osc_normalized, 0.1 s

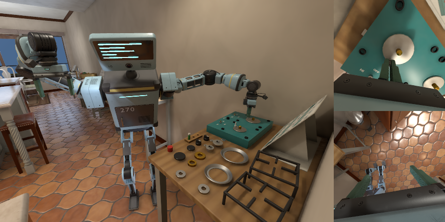R 375 -324 1196, 0 0 -100, 0 -100 0, 110. L 279 776 933, 0 -1 -100, 84 -54 0, 5. Base. Camera 1112 23 1343, -92 19 -35, 21 98 -2

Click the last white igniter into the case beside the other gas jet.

[0.000, 0.000, 0.000, 0.000, 0.000, 0.000, -1.00, -0.005, 0.001, -0.006, 0.000, 0.000, 0.000, 0.99, 0.000, 0.000, 0.000]
